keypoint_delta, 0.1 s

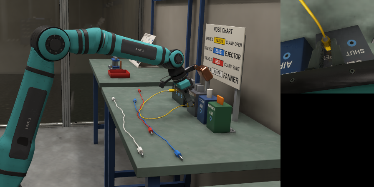R 237 404 1564, 41 91 9, -20 0 98, 16. Camera 463, 1 23 97, 100 -3 0

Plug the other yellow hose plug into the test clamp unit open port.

R499501500504500484497500515
